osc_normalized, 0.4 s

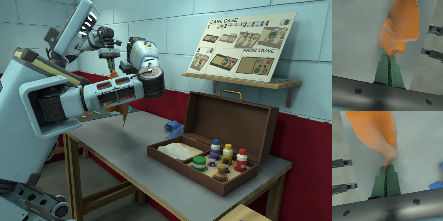R 463 -2 306, -2 47 -88, 100 6 1, 2. L 454 167 350, 4 -26 -96, -99 -13 -1, 2. Base. Camera -90 -1109 477, 57 78 -25, 81 -58 3

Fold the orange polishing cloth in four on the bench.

[-0.031, -0.089, 0.110, -0.269, -0.008, 0.056, 0.99, -0.076, 0.032, -0.057, 0.050, 0.007, -0.007, 0.99, 0.000, 0.000, 0.000]
